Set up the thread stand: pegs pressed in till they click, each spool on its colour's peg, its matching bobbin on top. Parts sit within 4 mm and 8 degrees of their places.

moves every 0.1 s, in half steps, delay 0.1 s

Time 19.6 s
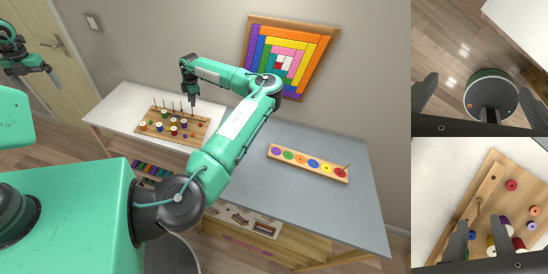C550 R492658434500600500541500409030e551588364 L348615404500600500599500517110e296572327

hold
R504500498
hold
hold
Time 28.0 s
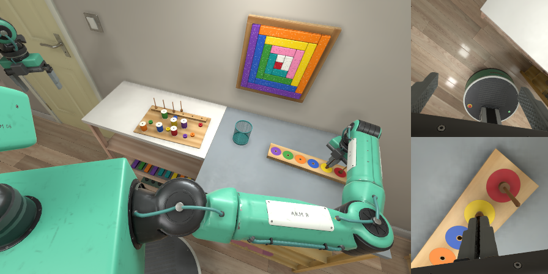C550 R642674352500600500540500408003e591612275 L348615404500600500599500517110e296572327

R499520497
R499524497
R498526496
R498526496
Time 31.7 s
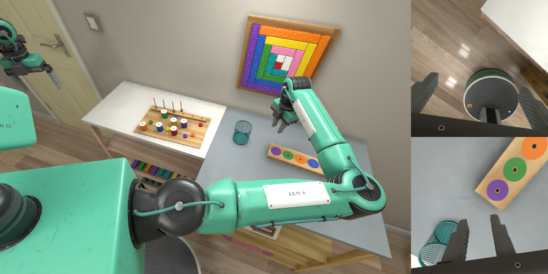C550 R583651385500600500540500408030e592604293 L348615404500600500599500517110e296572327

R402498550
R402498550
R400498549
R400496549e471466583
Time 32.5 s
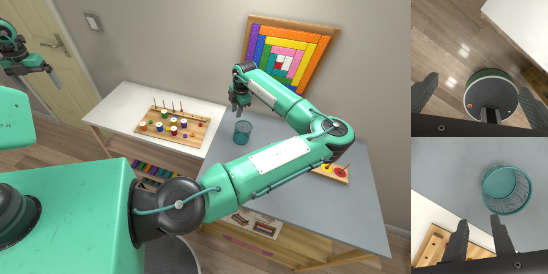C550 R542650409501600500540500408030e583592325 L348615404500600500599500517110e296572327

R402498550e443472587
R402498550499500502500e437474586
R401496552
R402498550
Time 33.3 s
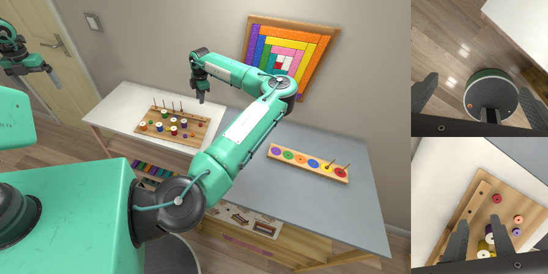C550 R500650432500600499540499408030e556585359 L348615404500600500599500517110e296572327

R408510549e407502562
R415522544
R442536529
R471540514
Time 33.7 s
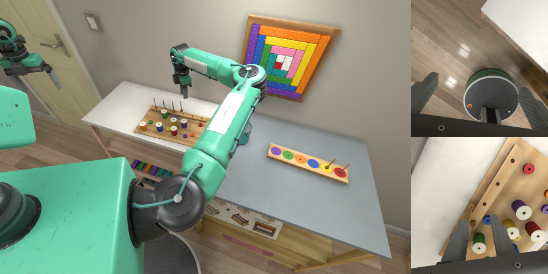C550 R480653443500600499540499408030e538585372 L347615404500600500599500517110e296572327

R494526503
R501508498
hold
hold
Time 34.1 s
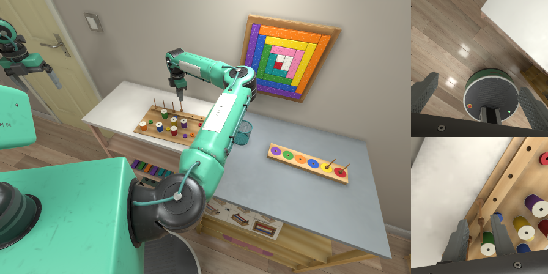C550 R476659445500600500540500408030e534588374 L348615404500600500599500517110e296572327

hold
hold
R502498497
hold
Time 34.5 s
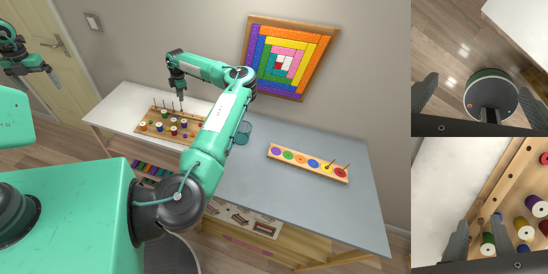C550 R476659445500600500540500408030e534588374 L347615404500600500599500517110e296572327

R502498497
hold
hold
hold
R501514498
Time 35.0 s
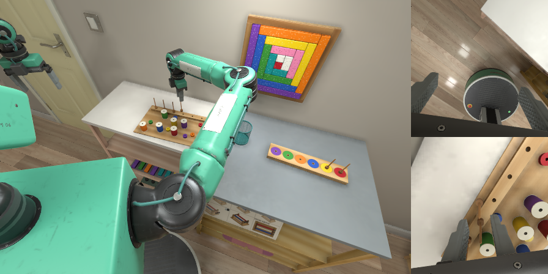C550 R477659445500600500540500408030e535588374 L347615404500600500599500517110e296572327

R501534498
R499560497
R498574499
R501564498
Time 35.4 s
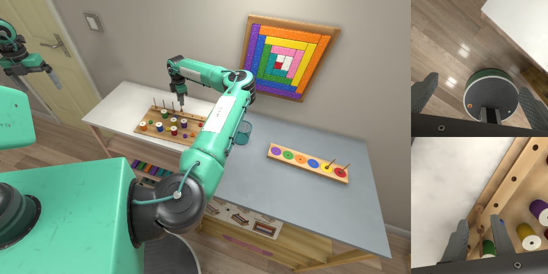C550 R477671445500600499540499408030e534594375 L347615404500600500599500517110e296572327

R501540498
R499518497
R499508497
hold
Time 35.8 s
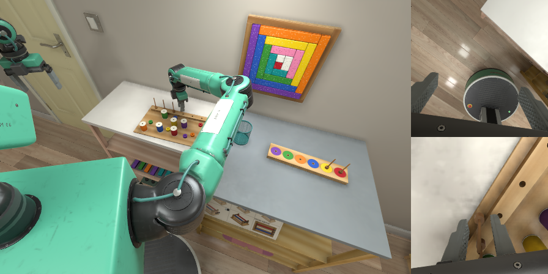C550 R477677445500600500540500408030e533597375 L347615404500600500599500517110e296572327

hold
R501496498500500500470
hold
hold
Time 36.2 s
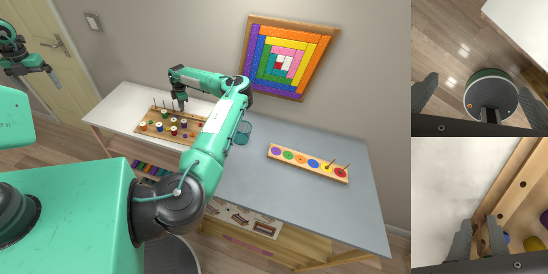C550 R477677445500600499540500408010e533597375 L347615404500600500599500517110e296572327

R499498497
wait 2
R502466497
R505434496e505468496
R515408490e516452488
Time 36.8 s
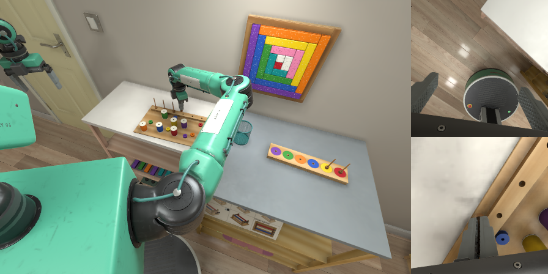C550 R477675445500600499540499408003e533596375 L347616404500600500599500517110e296572327

R530402480
R549408471
R568424461
R585448452
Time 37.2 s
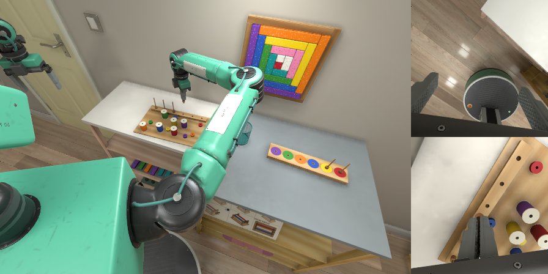C550 R483655442500600500540500408003e541586370 L347615404500600500599500517110e296572327

R593468447
R599484444
R599494444
R597498443e569508431
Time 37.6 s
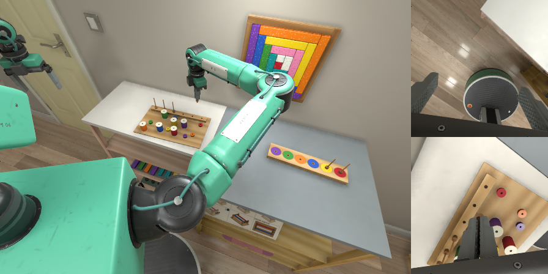C550 R505648429500600500540500408003e563585353 L348615404500600500599500517110e296572327

R597498443e563508430
R597496443e561516426
R596498444e552518429
R596498444501500498500
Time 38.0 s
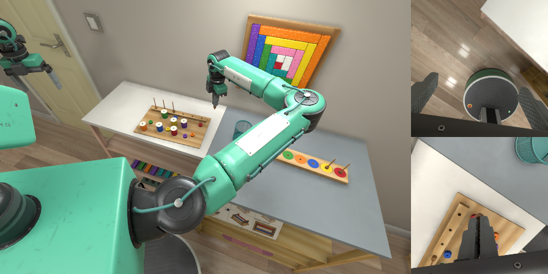C550 R523647419499600500540500408003e574587341 L348615404500600500599500517110e296572327

R597498443
R597496443
R598498445
R596498444
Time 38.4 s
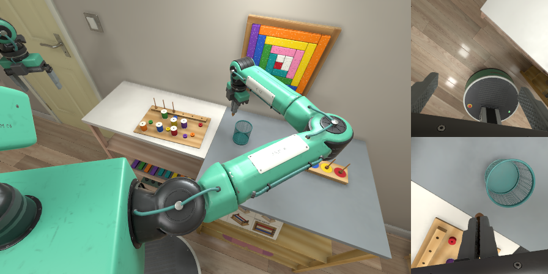C550 R544648407500600500540501408003e584592322 L348615404500600500599500517110e296572327

R596498444
R597496443
R597496443
R597498443
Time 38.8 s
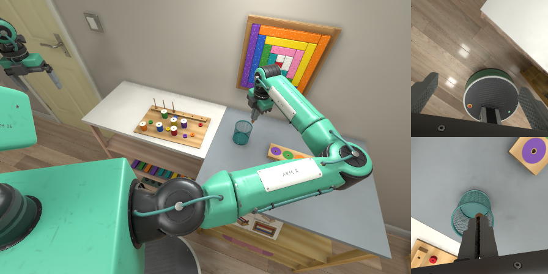C550 R565648395499600500540501408003e590599305 L348615404500600500599500517110e296572327

R596498444
R596498444e504526449
R596496444e502528453
R596496444e500524452
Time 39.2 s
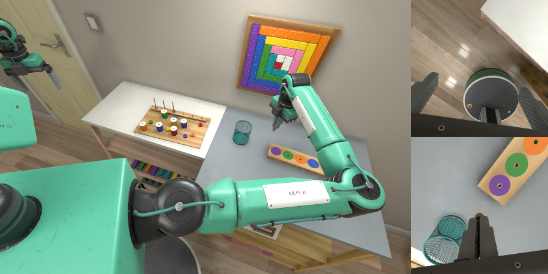C550 R586648383499600500540500408003e592605291 L348615404500600500599500517110e296572327

R597498443499500497500e499520458
R597502443
R596508444
R593520447
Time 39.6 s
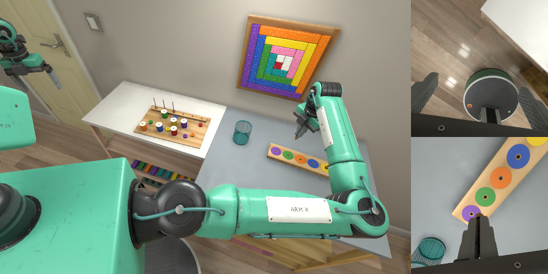C550 R607648371500600500540500408003e591610281 L348615404500600500599500517110e296572327

R587536448e499510478
R573558457e496516479
R553574468e498510487
R533570479e498506492
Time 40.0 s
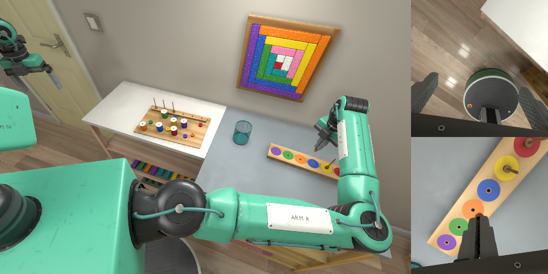C550 R627659360499600500540500408003e591613275 L348615404500600500599500517110e296572327

R513556489
R500528496
R498508496
hold
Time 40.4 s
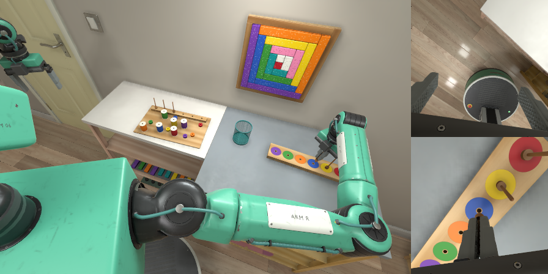C550 R630669358500600500540500408003e590614274 L348615404500600500599500517110e296572327

R498496499
hold
hold
R497496498
R496496500
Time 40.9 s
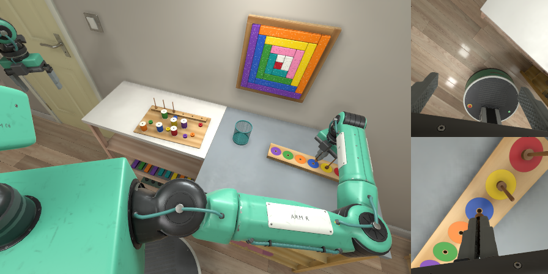C550 R630669358500600500540500408003e591614274 L348615404500600500599500517110e296572327

hold
hold
hold
R498508496
R498518496
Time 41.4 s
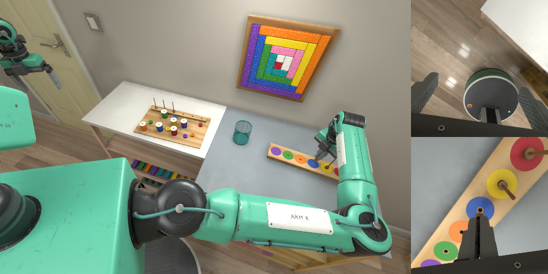C550 R630669358500600500540500408003e591614274 L348615404500600500599500517110e296572327

R498518496
R499514497
R499512497
R499512497
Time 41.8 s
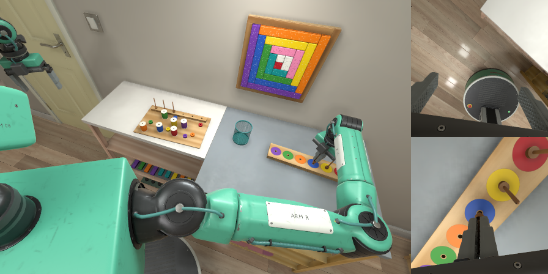C550 R630673358500600500540500408003e591614274 L348615404500600500599500517110e296572327

R499512497
R498518499
R499524497e500506504
R499524497e500508504
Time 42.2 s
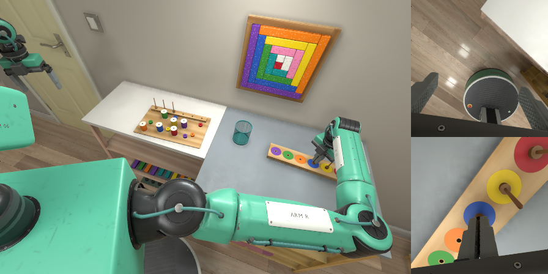C550 R630676358500600500540500408003e591613274 L348615404500600500599500517110e296572327

R499526497
hold
hold
R499510497
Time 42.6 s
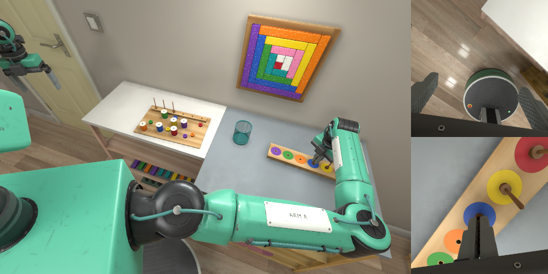C550 R630676358501600500540499408003e591614275 L347615404501600500599500517110e297572328

R499498497
R499494497
hold
hold
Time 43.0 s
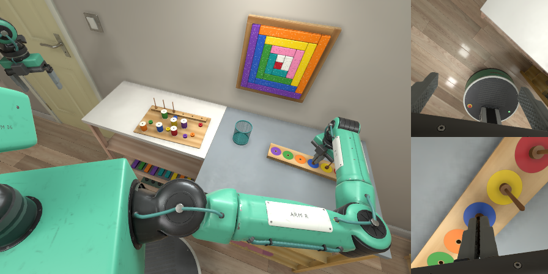C550 R630676358500600499540499408003e591614274 L348616404500600500599500517110e297573328

hold
R497494498501500498523
hold
R499496497500500500500
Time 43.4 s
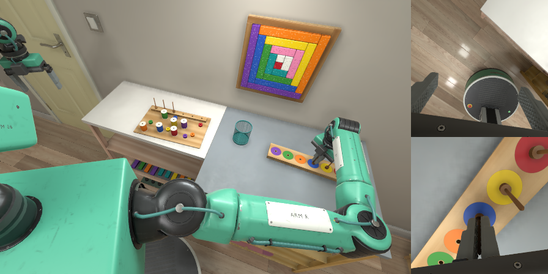C550 R630676358500600500540500408016e591614274 L348615404500600500599500517110e296572327

hold
hold
hold
hold
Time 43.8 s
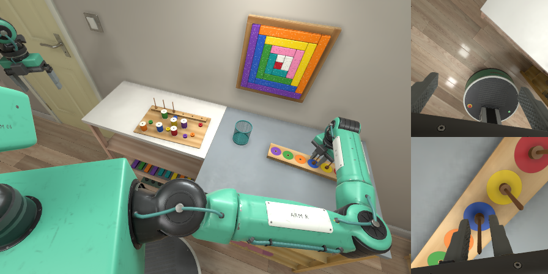C550 R630676358500600500540500408026e591614274 L348615404500600500599500517110e296572327

R497466498
R497432498e500496500
R494406499e500500504
R486396504e502494513
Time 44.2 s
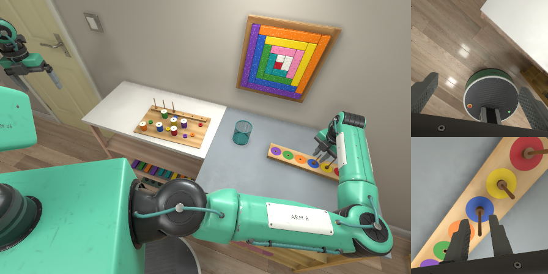C550 R630666358500600500540500408026e591613274 L348615404500600500599500517110e296572327

R457416519e503490518
R426442536500500500504e503492523
R405470545
R399490548
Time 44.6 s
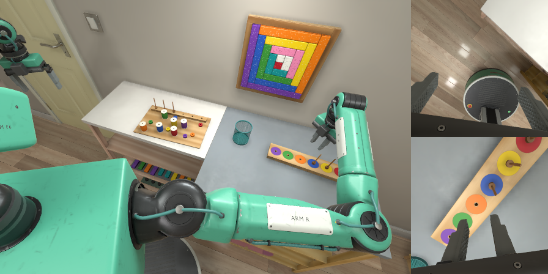C550 R619651364500600500540500408030e591613276 L348615404500600500599500517110e296572327

R397498547
R397498547
R396498549e502484545
R396498549e501482551
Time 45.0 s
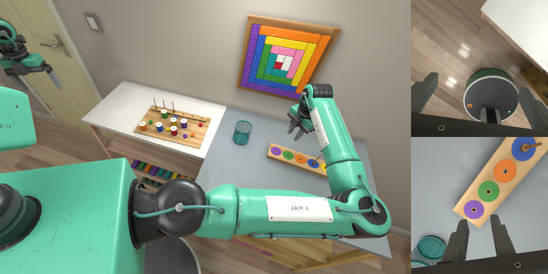C550 R597650375501600500540500408030e592609282 L348615404500600500599500517110e296572327

R396498549501500503500e498478559
R396498549e497472561
R397498547e495470566
R397498547
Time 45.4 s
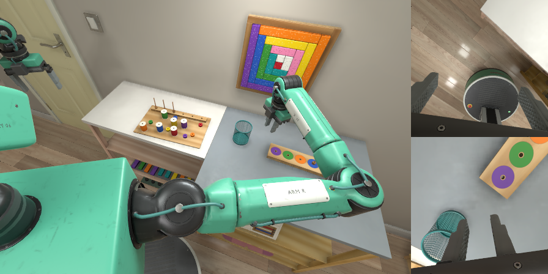C550 R575650386500600500540500408030e592605293 L348615404500600500599500517110e296572327

R397496547
R399498548
R399498548
R397498547
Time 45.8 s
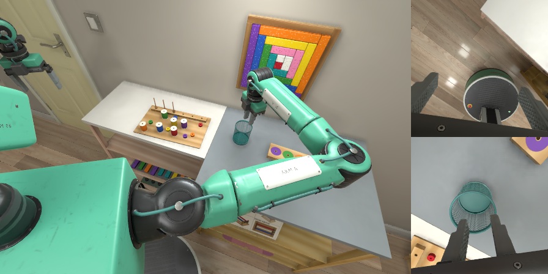C550 R554650397501600500540500408030e589598309 L348615404500600500599500517110e296572327

R396496549499498502500e463464592
R397496547e457462591
R397498547e451464590
R399498548
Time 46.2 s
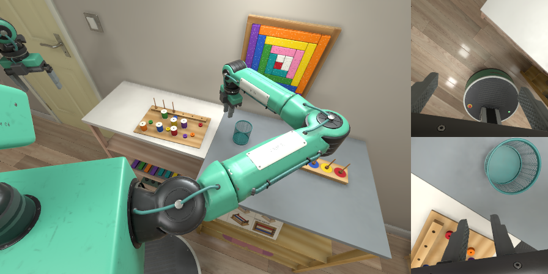C550 R532651408500600499540499409030e582591327 L348616404500600500599500517110e296572327

R399496548
R399498548
R399498548
R399496548
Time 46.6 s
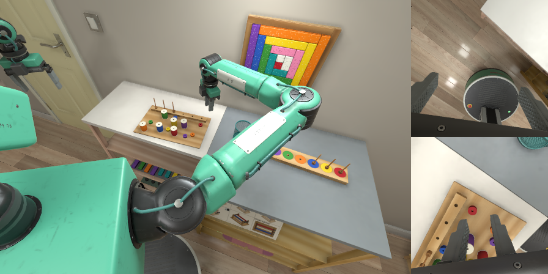C550 R510650419500600499540499409030e570586345 L348615404500600500599500517110e296572327

R397498547e421486574
R396498549e413484572
R399498548
R399498548
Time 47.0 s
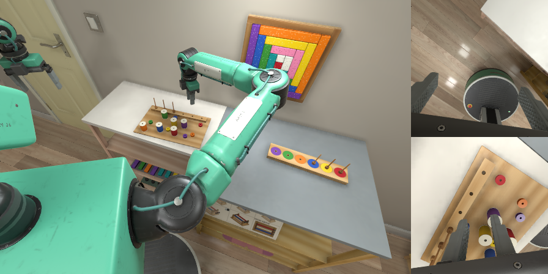C550 R486650432500600499540499409030e548582365 L347615404500600500599500517110e296572327

R401506547
R411518543
R437530529
R467538513
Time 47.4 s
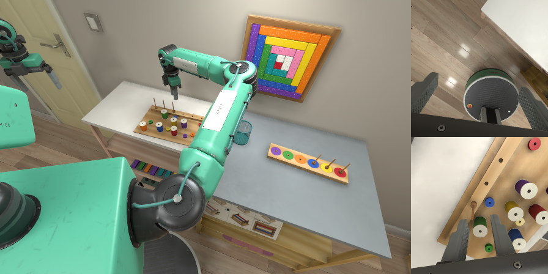C550 R469653441500600499541499409030e534583374 L347616404500600500599500517110e296572327

R491526504
R500508500
hold
hold
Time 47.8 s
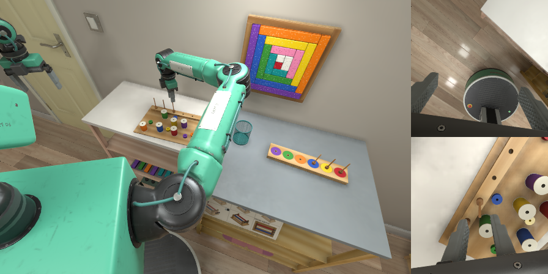C550 R466658442500600500540500409030e529586376 L348615404500600500599500517110e296572327

hold
hold
R502500497
R505500496
hold
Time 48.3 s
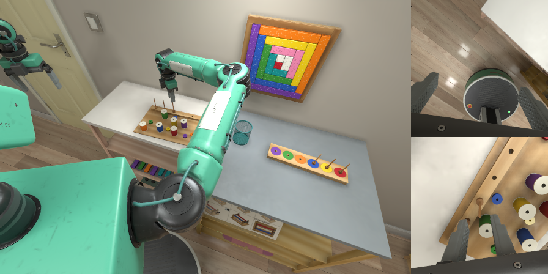C550 R466658442500600500541500409030e529587376 L347615404500600500599500517110e296572327

hold
hold
R498514499
R498532499
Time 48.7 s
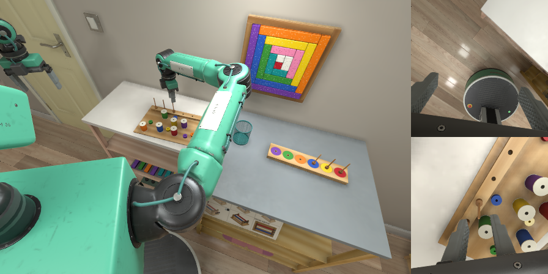C550 R466658442500600500540500409030e530587376 L347615404500600500599500517110e296572327

R499560497
R501574498e486532508
R501564498
R501540498
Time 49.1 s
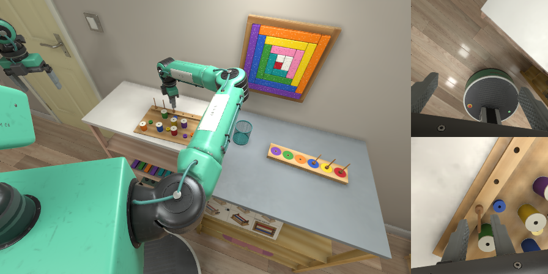C550 R466670442500600499541499409030e528592377 L347615404500600500599500517110e296572327

R500520496
R501506498
R501500498
hold
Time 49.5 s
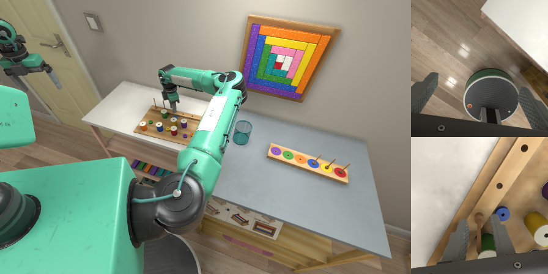C550 R466676442500600500541500409030e528594377 L347615404500600500599500517110e296572327

R501498498500500500470
hold
hold
hold
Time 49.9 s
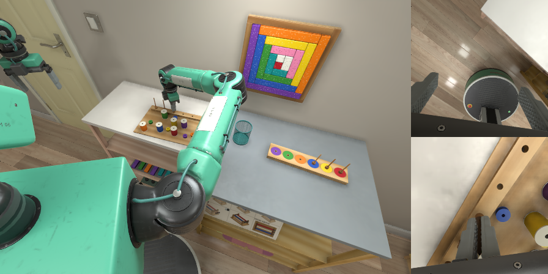C550 R466676442500600500541499409004e528594377 L347615404500600500599500517110e296572327

hold
hold
R499468497
R503436495
R515412490
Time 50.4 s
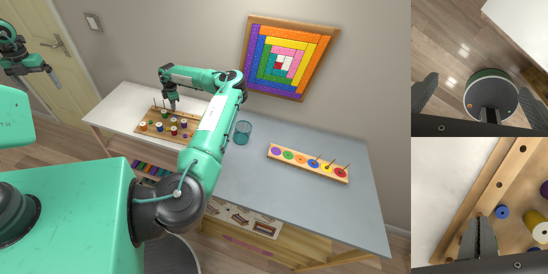C550 R466672442500600500541500409003e528593377 L347616404500600500599500517110e296572327

R531406483
R550412473
R569428464500500500500
R583450455
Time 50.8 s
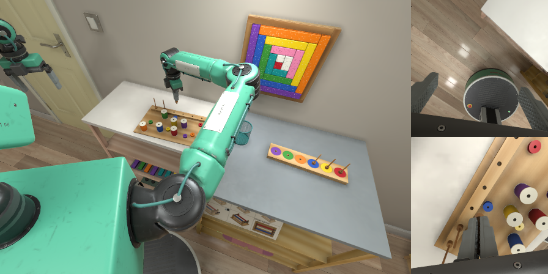C550 R474653438500600500541500409003e536585373 L347615404500600500599500517110e296572327

R592468451e574486450
R595482451
R596492449
R597498447
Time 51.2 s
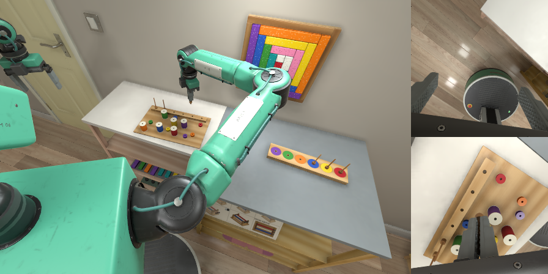C550 R494647428500600500541500409003e554581361 L348615404500600500599500517110e296572327

R598498450
R596498449
R596498449e559514430
R596498449e551512430
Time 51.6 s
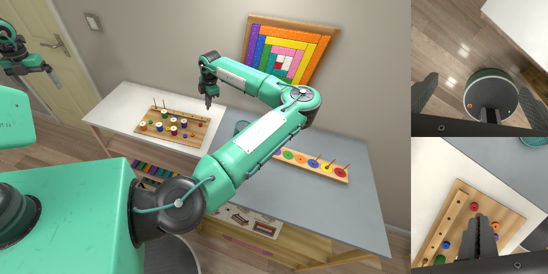C550 R515648417500600500541500409003e570585345 L348615404500600500599500517110e296572327

R596498449
R596498449
R596496449
R595496451
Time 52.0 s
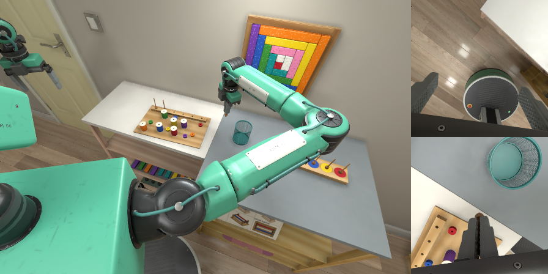C550 R535648406500600500541500409003e581590328 L348615404500600500599500517110e296572327

R595498451
R594498448
R594498448501502498500
R596496449
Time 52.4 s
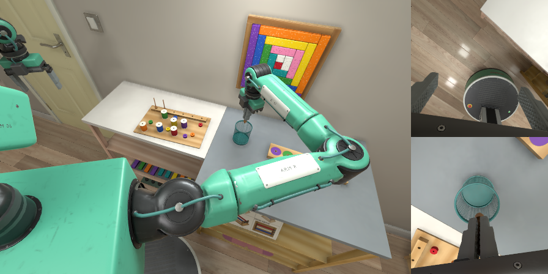C550 R556648395499600500540500409003e588597311 L348615404500600500599500517110e296572327

R596496449
R595498451
R595498451
R596498449e502530453
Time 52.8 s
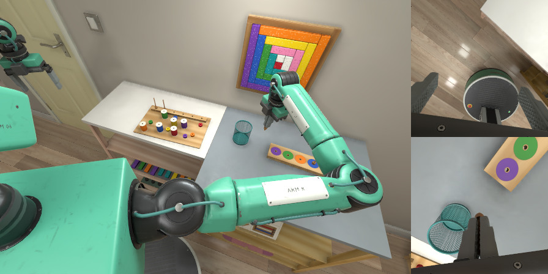C550 R577648385499600500540501408003e591604295 L348615404500600500599500517110e296572327

R595498446e500534456
R594502448
R593510450
R590522452499500497500
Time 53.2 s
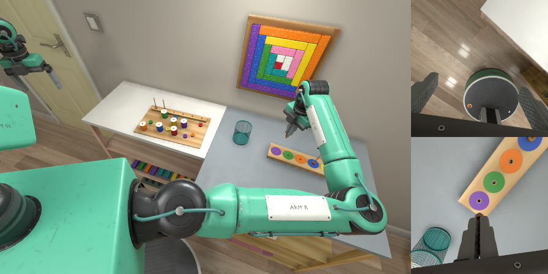C550 R600649372499600500540501408003e591611281 L348615404500600500599500517110e296572327

R586538455
R570558462e497516477
R551574471
R528568484
